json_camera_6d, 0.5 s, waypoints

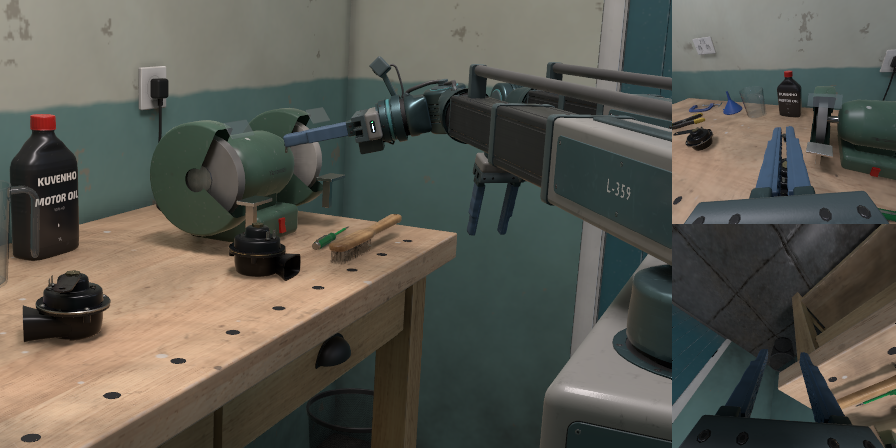R 266 5 1690, -11 86 50, -97 2 -24, 46. L -65 -128 1462, -97 18 16, 11 -23 97, 6. Camera 1289, 4 -98 -22
{"right": {"position": [0.266, 0.005, 1.690], "rotation": [0.220, 0.515, -0.828, -0.970, 0.022, -0.244], "gripper": 0.046}, "left": {"position": [-0.065, -0.128, 1.462], "rotation": [-0.210, -0.957, -0.201, 0.114, -0.228, 0.967], "gripper": 0.006}}

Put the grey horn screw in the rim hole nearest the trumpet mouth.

{"right": {"position": [0.262, 0.108, 1.714], "rotation": [0.220, 0.515, -0.828, -0.970, 0.022, -0.244], "gripper": 0.046}, "left": {"position": [-0.070, -0.026, 1.484], "rotation": [-0.210, -0.957, -0.201, 0.114, -0.229, 0.967], "gripper": 0.005}}
